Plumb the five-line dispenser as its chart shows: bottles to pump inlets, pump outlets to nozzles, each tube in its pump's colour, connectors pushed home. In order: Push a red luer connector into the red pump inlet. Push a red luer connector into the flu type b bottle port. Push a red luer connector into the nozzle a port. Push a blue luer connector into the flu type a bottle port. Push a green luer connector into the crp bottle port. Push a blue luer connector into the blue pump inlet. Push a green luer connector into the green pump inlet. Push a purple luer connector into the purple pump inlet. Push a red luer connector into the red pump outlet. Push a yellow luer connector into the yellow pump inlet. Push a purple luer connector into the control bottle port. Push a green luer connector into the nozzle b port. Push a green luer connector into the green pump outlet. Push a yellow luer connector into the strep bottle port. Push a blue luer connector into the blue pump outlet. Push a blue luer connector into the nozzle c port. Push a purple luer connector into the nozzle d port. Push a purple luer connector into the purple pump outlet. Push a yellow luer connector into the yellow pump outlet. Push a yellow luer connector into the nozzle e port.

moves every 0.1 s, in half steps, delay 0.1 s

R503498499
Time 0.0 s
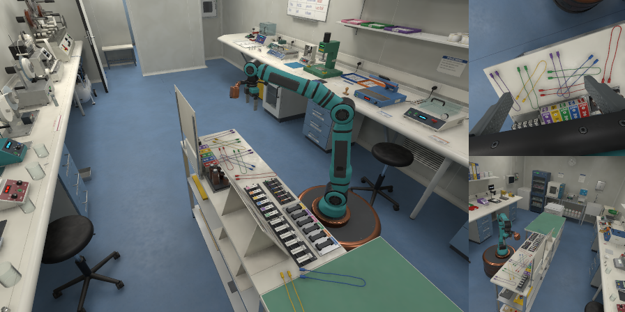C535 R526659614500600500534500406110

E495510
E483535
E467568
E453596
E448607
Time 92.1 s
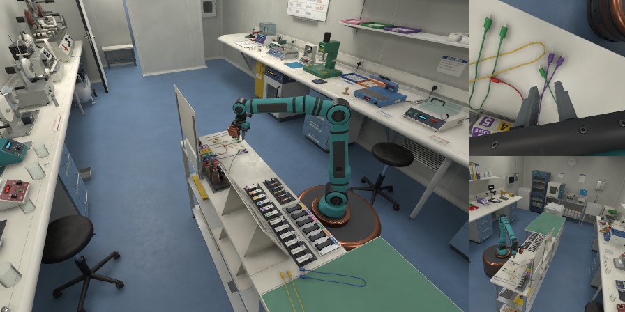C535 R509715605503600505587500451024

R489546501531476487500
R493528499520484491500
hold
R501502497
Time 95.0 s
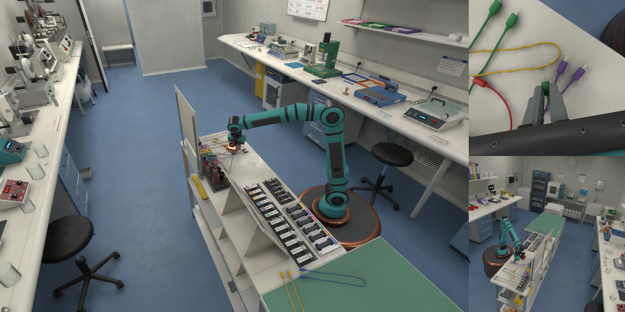C535 R506732606509596527594500467010

hold
hold
hold
R491490493491508503500
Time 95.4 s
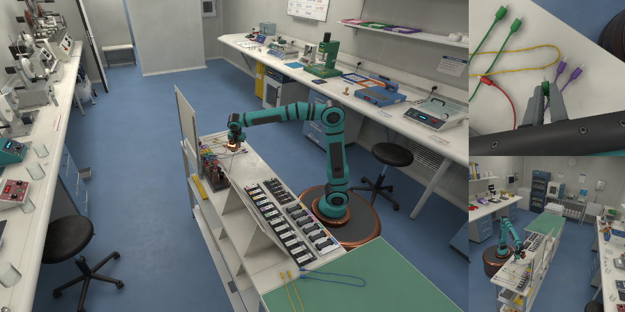C535 R506729606510596527594500467010

R478484487479516507500
R463474479467528514500
R451468474457536521500
R443462470453544527500
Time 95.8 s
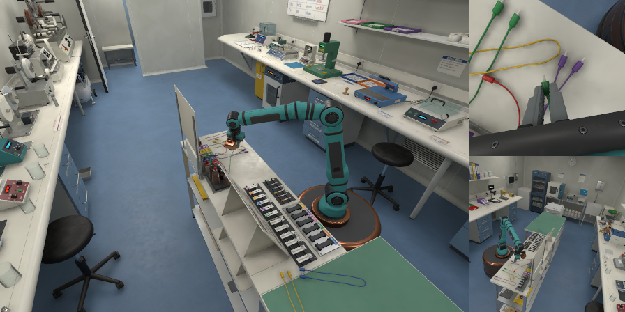C535 R503728605508598519592500460010

R440460469449546532500
R437460467449548536500
R437458467452548539500
R435458467455548544500
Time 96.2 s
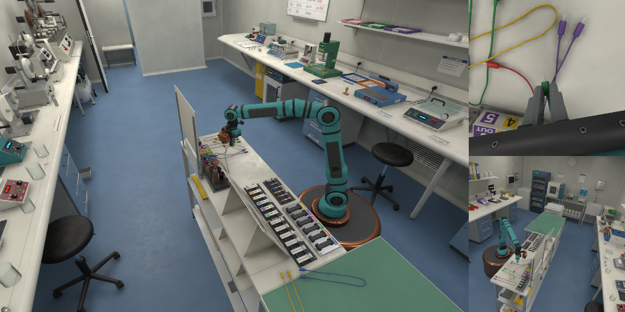C535 R494722600495600493580500440010

R434458467458548547500
R431462464460546551500
R424464462459544555500
R417470457461538559500
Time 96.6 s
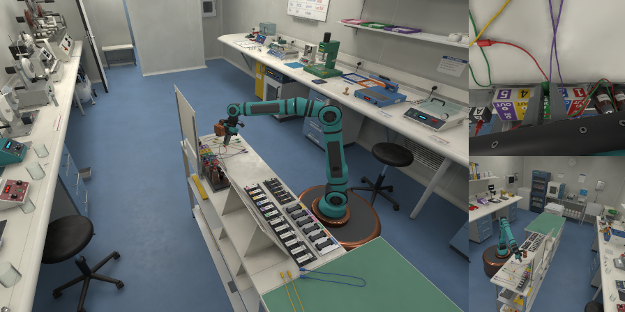C535 R483717595469592476562500422010

R406476453462534561500
R394486450465526563500
R387494447468522565500
R386502447469514563500
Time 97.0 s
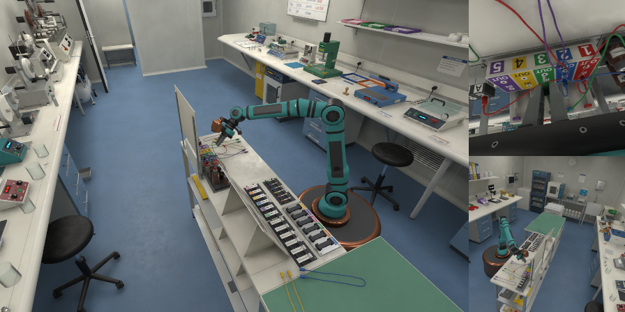C535 R469713588438571467547500412010

R387508449472510560500
R403512457478506551500
R423510467483504541500
R453506479490502526500
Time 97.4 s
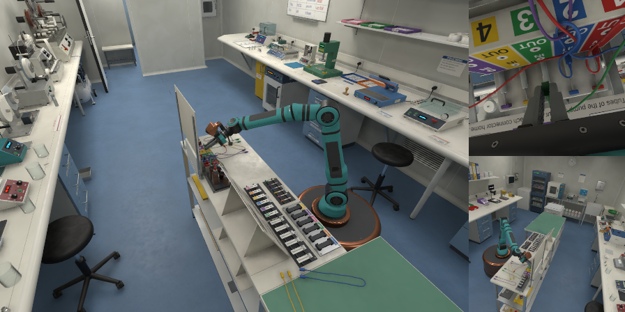C535 R451714580418543462542499409010

hold
hold
hold
hold
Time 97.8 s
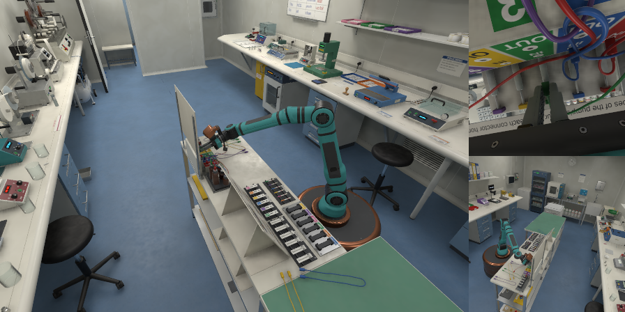C535 R445715578414532461541500409010

hold
R506506501499500502500
R511514500
R514524504
R514526504499500502500
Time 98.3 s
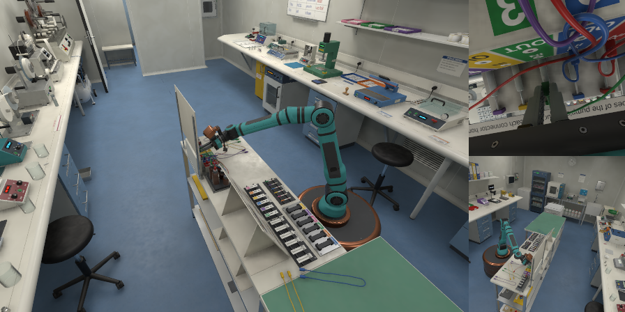C535 R445716578413531461541500409010

R510526502
R506520501
hold
R503504499
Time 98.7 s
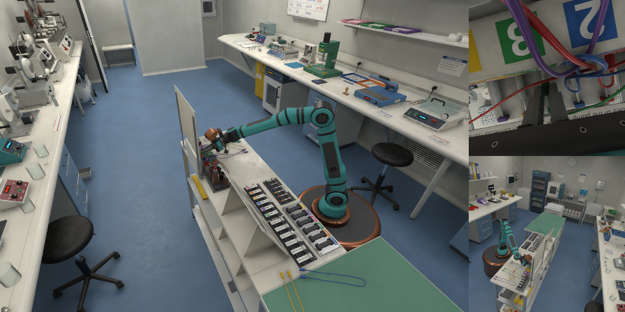C535 R447720578413531461541500409010

hold
hold
hold
R504502500
R504508500
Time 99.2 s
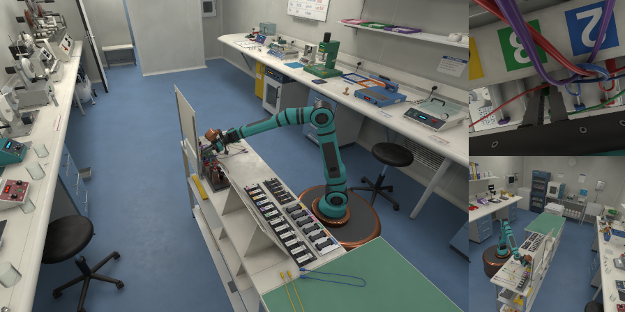C535 R447721578413531461541500409010

R504514502
R504518502
R503522499
R503524499
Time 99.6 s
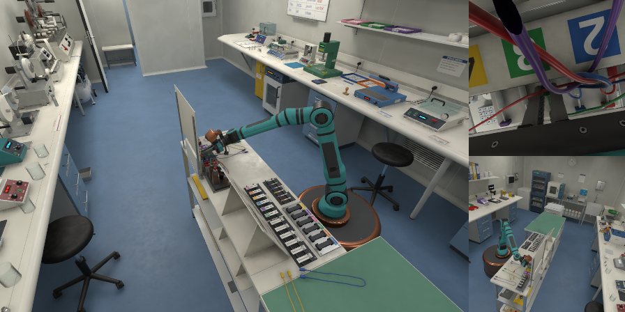C535 R447723579413530461541500409010

R503524499
R503518499
R503504499
R503496499
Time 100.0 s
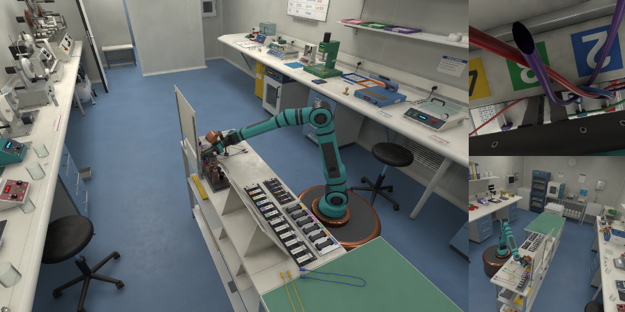C535 R447725579412529461541500409010

hold
hold
hold
hold
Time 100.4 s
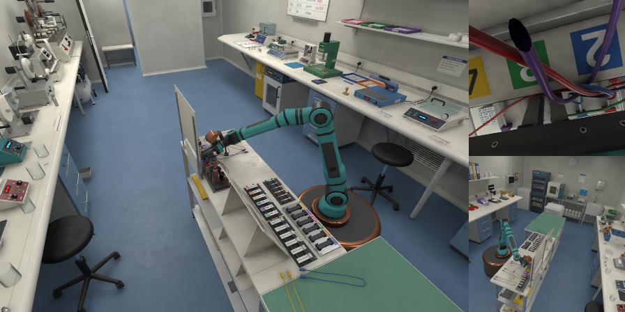C535 R447725579413530461541500409010

R503496499500500500510
hold
hold
hold
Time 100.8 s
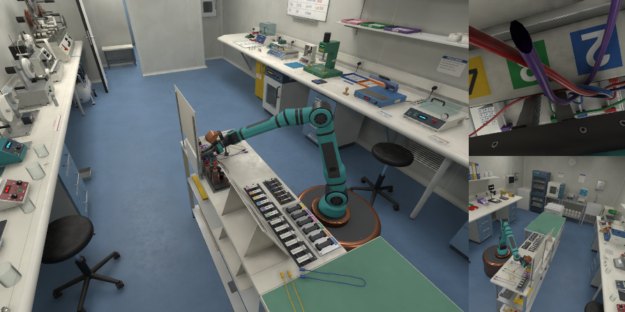C535 R447725579413531461541500409020

R514488504
R532476512
R560460522502500495500
R588448534506500487500
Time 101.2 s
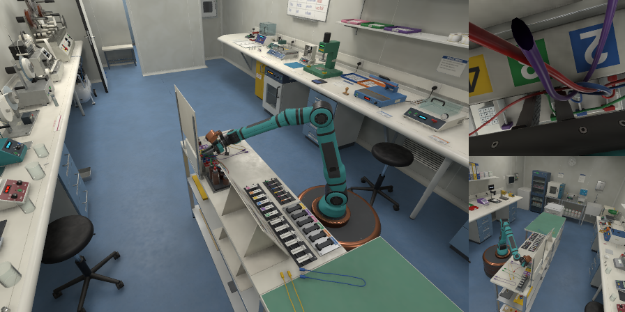C535 R448724579413531461541500409020

R609444540511500474500
R624446546516500463500
R632450548521502452500
R636452550524502447500
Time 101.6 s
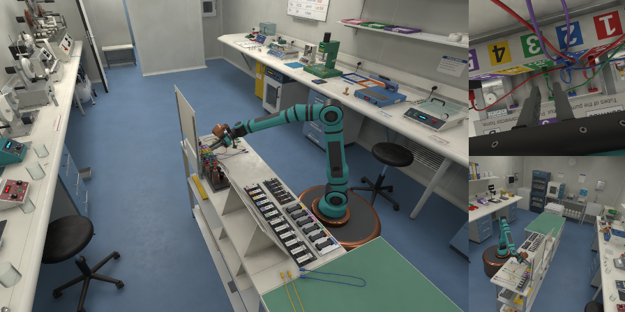C535 R463716585417541462541500409020

R637452550525504443504
R637454552525504443500
R639454552528504442500
R638454553527502442500
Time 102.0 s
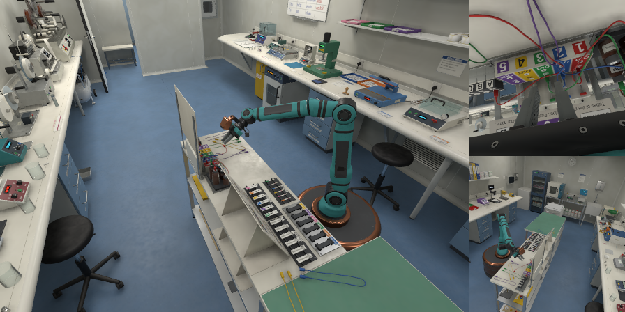C535 R483709592431566469540499408024

R637454552525502441500
R631454549523502445500
R616458543521502450500
R596466534517502459500
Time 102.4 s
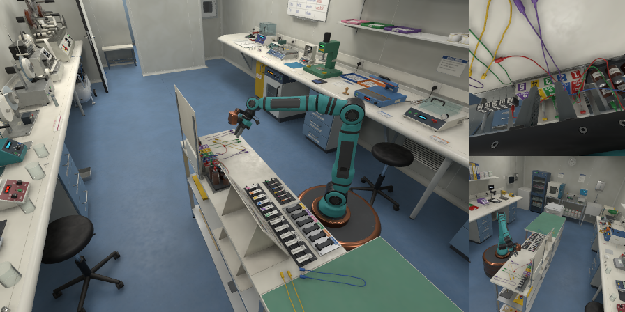C535 R504703600454586480539500408024

R568474524512502470500
R540486512
R519492506504500491500
hold
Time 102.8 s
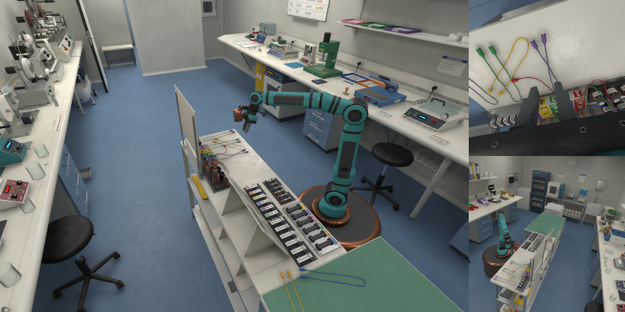C535 R516698605470595488538500407024

hold
hold
R503518497505502487500
R506540496511504474500
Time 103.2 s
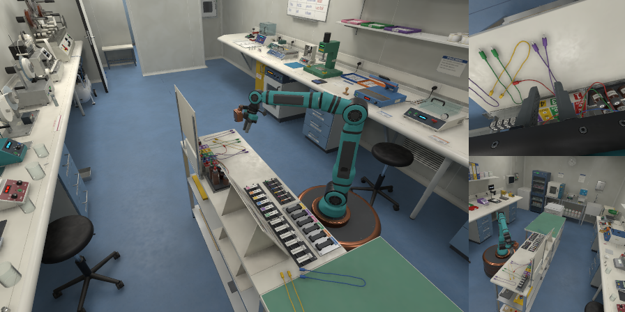C535 R517698605471595488538500408024

R511572494516508455500
R513592494521510442500
R517602494523512434500
R517604496525512433500
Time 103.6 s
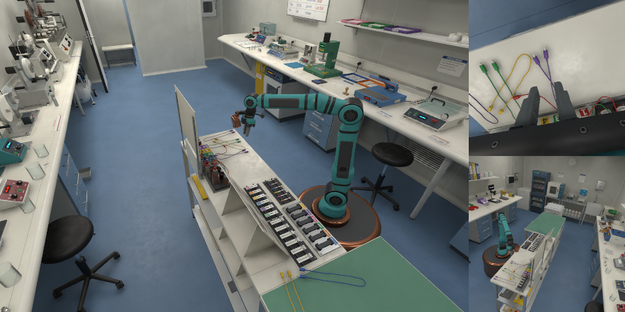C535 R518707604489599495535499406024

R515588495521510442500
R512568496515508454500
R509540497509506471500
hold
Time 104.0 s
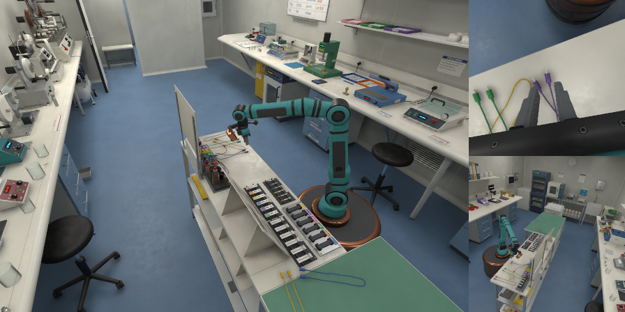C535 R520722604521597506529500404024

hold
hold
hold
R501522498
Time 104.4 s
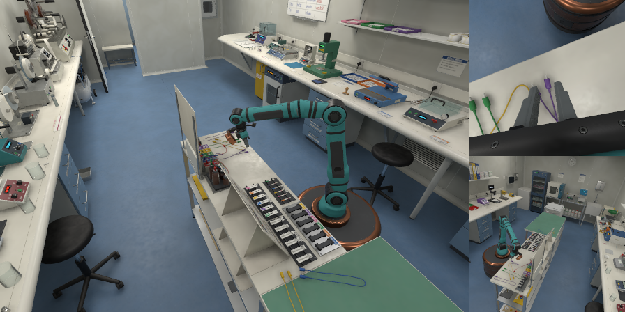C535 R520725604528596508528500404024

R501546496
R501568496
R501572496500498500500
R501562496
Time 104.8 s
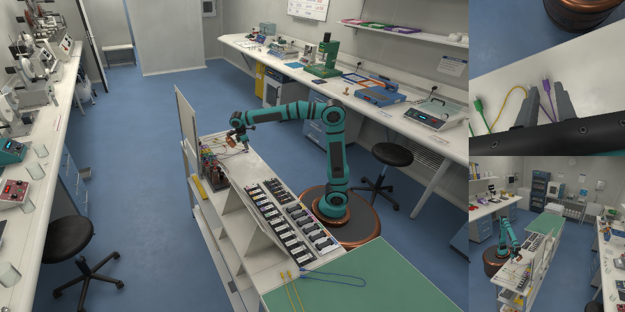C535 R520732603528596508528500404024

R501548496
R501528496
hold
R502502499
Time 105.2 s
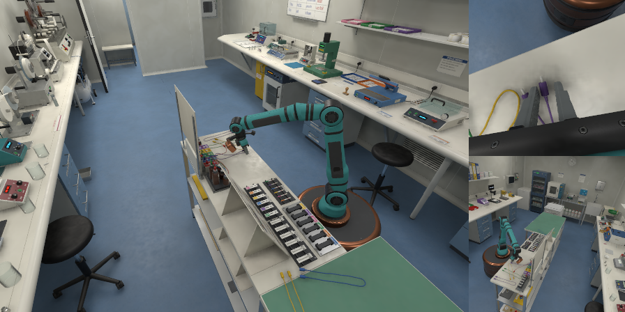C535 R520739603528596508529500404024

hold
R502498499500500500476
hold
hold
hold
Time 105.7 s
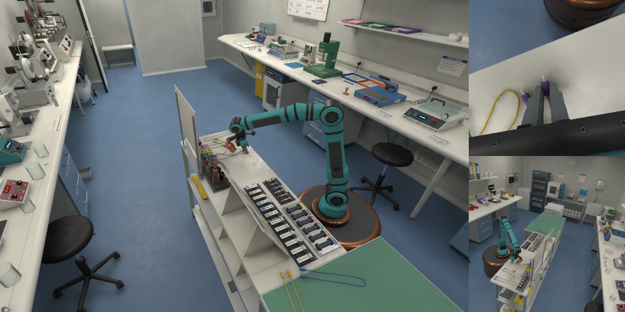C535 R520740603528596508529500404011

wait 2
R502480499
R500458500499500502500
R485428500497500510500
R466410500494498521500
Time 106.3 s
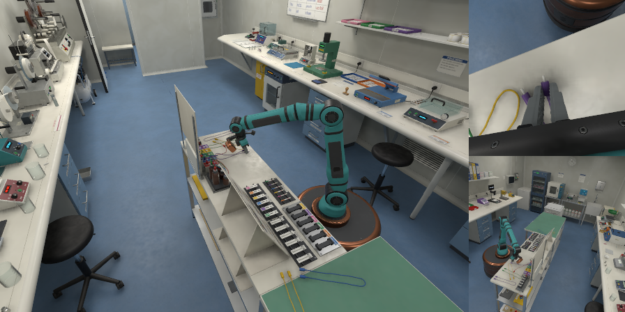C535 R520738603528596508529499404011

R431414500489496538500
R401426502483492556500
R379440500479492567500
R368448500476490574500
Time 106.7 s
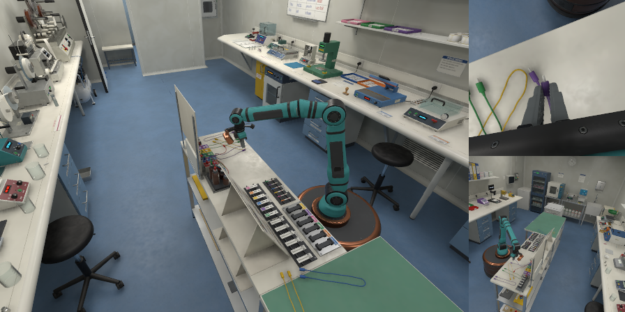C535 R512725603513599503530499405011

R363450499475490576500
R362452501473490577500
R360456500470492576500
R360462498469492576500
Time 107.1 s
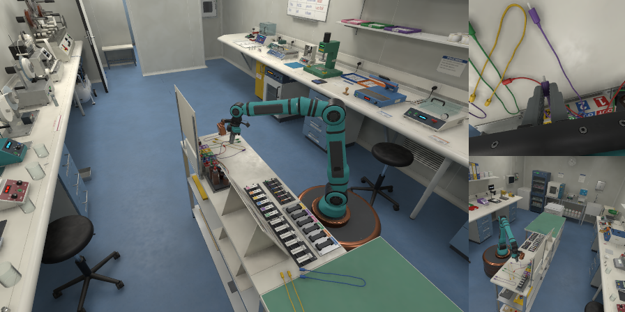C535 R491718603475596490536500407011

R358470495470494576500
R358478494469494576500
R358486492468498575500
R361496489468498573500
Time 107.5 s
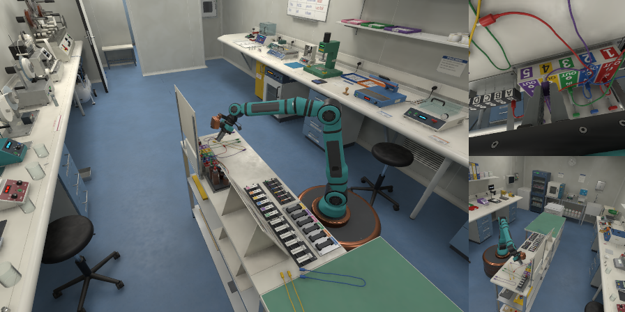C535 R469713602442577474540499409011

R363504487470500572500
R368510486471502568500
R389510489475502559500
R411510492479504545500
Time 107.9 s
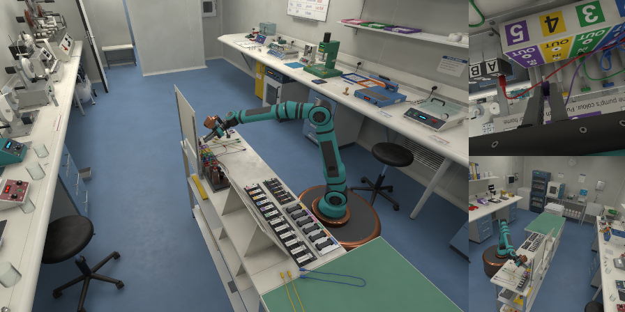C535 R447713600419545462542500409011

R445504495486502531500
hold
hold
hold
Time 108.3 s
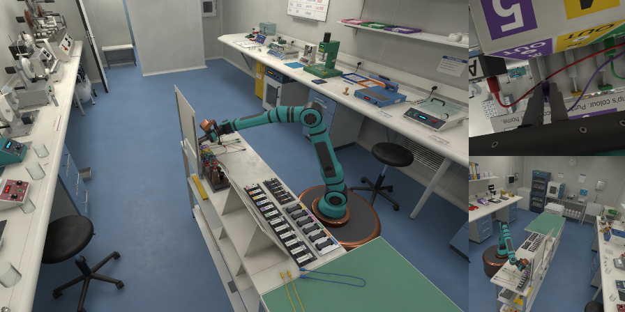C535 R436715599412525460541500409011

hold
hold
hold
hold
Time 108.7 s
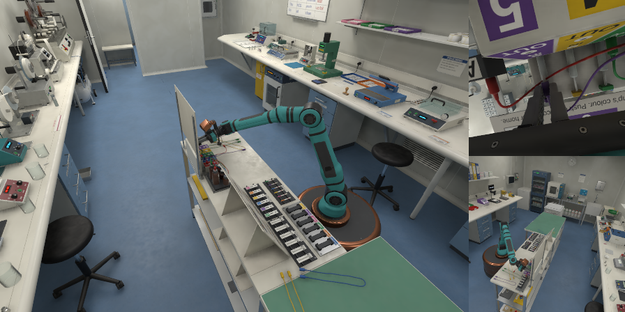C535 R435715599411523460541500409011

hold
hold
R504506500
R507514503
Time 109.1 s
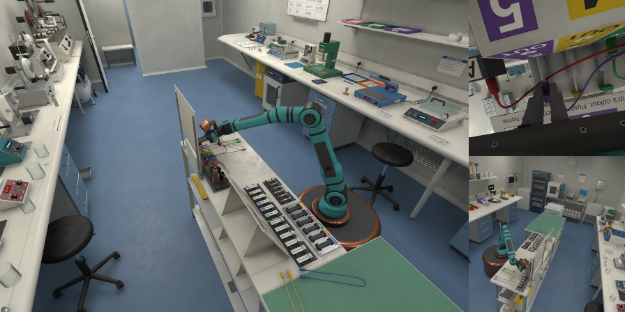C535 R435715599411524460541500409011

R509524504501500498500
R509528504
R508526501
R506520501
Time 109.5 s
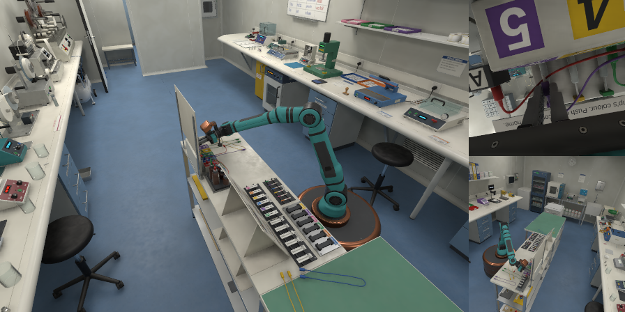C535 R436718600411524460541500409011

hold
hold
hold
hold
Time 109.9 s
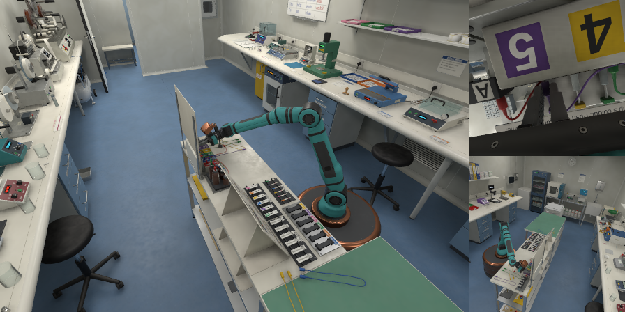C535 R437721600412524460541499409011

hold
R503502499
R503506499
R503514499
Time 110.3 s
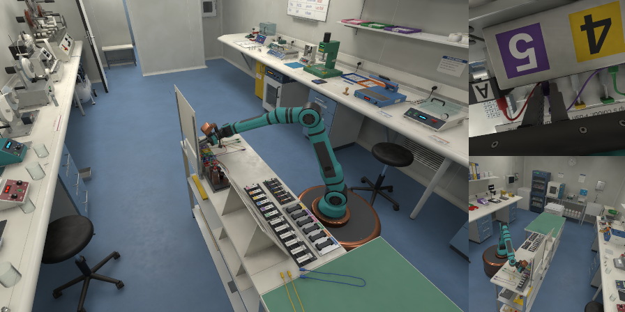C535 R437721600412524460541499409011

R503518499
R503522499
R503524499
R503524499
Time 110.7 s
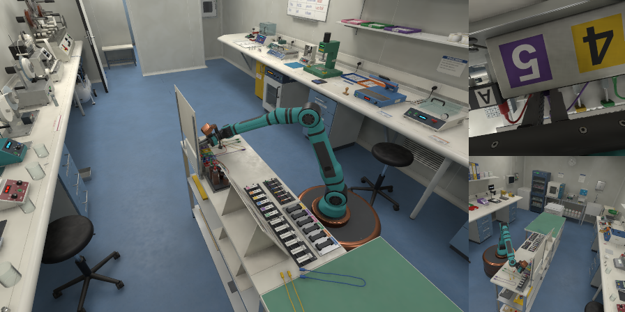C535 R437723600411523460541500409011

R501520498502500496500
R501508498
R501502498
R501500498
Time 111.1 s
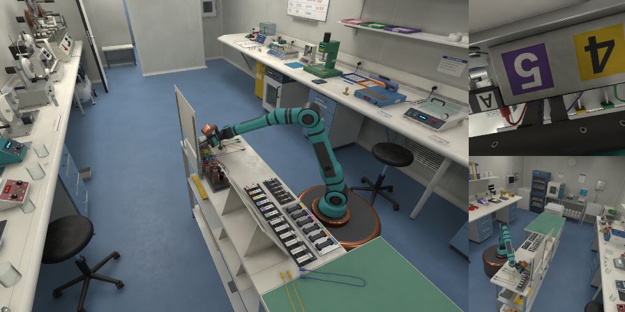C535 R437724600411522460541500409011

hold
hold
hold
hold
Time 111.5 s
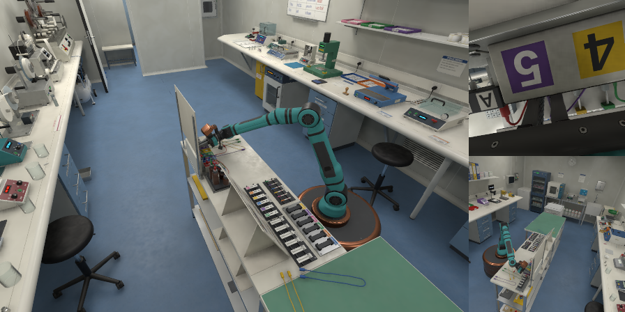C535 R437724600411524460541500409011

R501484498
R499466497
R496448494
R493434492
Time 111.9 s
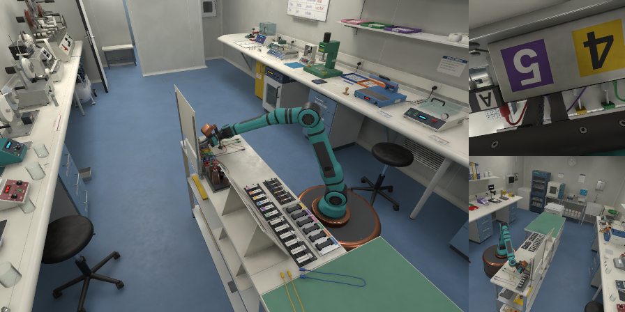C535 R437723600412525460541499409011

R493450492
hold
hold
hold
